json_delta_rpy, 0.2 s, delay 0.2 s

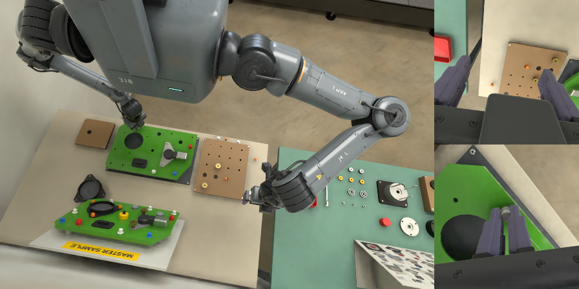R -46 -230 66, -10 -17 -98, -87 50 0, 12. L 280 369 320, 0 0 -100, 0 -100 0, 94. Base. Camera 451 206 1135, -40 -2 -92, -17 98 5

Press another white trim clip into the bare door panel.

{"right": {"position": {"x": 0.0, "y": 0.0, "z": -4.1}, "grip": 0.01}}
